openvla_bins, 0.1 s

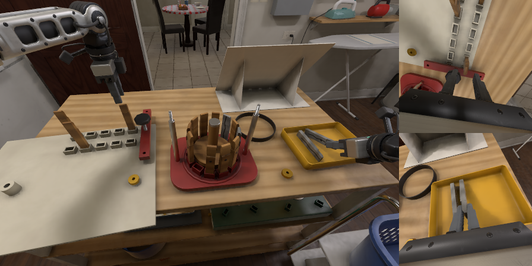R 431 37 540, -12 2 99, 99 -10 12, 10. L -259 -120 538, 0 71 70, -20 -69 70, 36. Base. Head 5 44. Camera 462, 0 -72 -70

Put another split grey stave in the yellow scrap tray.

128 135 132 128 128 128 18 128 128 128 128 128 128 83 128 128 128 128 128
